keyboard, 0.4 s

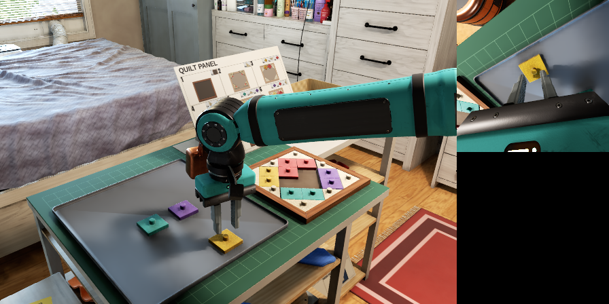R -9 501 660, 0 100 1, -90 1 -45, 30. Camera 1411, 0 45 89, 100 1 0

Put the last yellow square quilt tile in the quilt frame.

> a1 f1 s1
